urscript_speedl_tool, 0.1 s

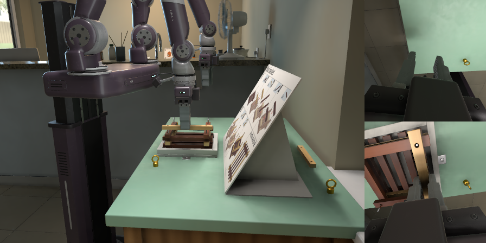R 4 243 913, 1 100 0, -12 0 -99, 15. L 106 167 1325, -1 100 0, -37 -1 -93, 36. Base. Camera 338, -1 25 97, 100 2 0

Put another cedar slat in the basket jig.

speedl(in_tool([0.000, -0.003, 0.026, 0.00, 0.00, 0.00]), a=5) # right
rq_move(255) # right
speedl(in_tool([0.000, 0.000, 0.000, 0.00, 0.00, 0.00]), a=5) # left
rq_move(158) # left
set_base([0.000, 0.000, 0.00])
